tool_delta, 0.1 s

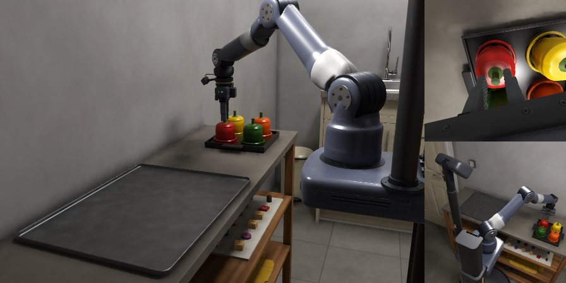R 39 347 1524, 0 100 -1, 25 1 97, 28. Base. Camera 461, -1 28 96, 100 3 0

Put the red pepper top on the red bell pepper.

R498499477500500500500 B500500500
